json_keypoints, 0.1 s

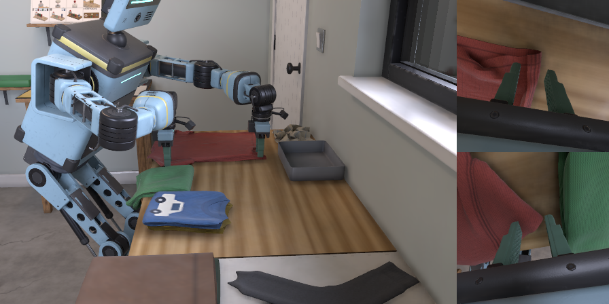R 347 -142 34, -1 2 -100, 26 -96 -2, 33. L 639 12 34, -3 4 -100, 27 -96 -5, 34. Base. Camera 847 -1462 602, -20 91 -36, 98 21 0
{"right": {"points": [348.1, -144.7, 154.1, 339.7, -116.4, 34.8, 353.9, -167.9, 33.5]}, "left": {"points": [643.0, 7.6, 153.4, 646.5, -14.1, 32.3, 631.7, 38.2, 34.8]}, "base": [0.0, 0.0, 0.000]}

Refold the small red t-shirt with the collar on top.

{"right": {"points": [347.4, -145.8, 142.1, 338.4, -115.2, 23.0, 353.3, -169.6, 21.3]}, "left": {"points": [642.9, 8.0, 142.4, 646.3, -13.2, 21.2, 631.5, 39.2, 23.9]}}
